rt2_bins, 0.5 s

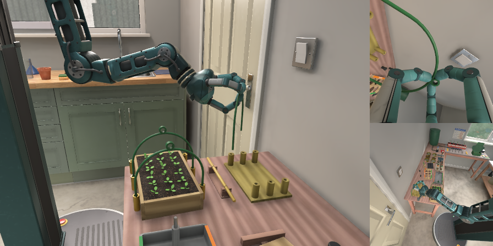R 531 -289 222, 76 -64 -7, 7 -3 100, 10, tips 0 -8 135, 14 8 135, -14 8 135. Camera 184 -836 374, 29 89 -35, 95 -31 0

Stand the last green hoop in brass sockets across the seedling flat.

0 76 150 141 129 129 59 255 128 128 128 128 128 128 128 128 128
